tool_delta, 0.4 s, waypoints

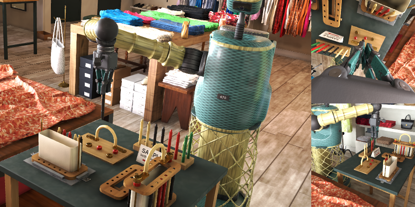R -149 509 1431, 1 100 0, -84 1 54, 5. Base. Camera 801, 4 36 93, 99 -10 0

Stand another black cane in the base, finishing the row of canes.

R626606520499501500495 B500500500
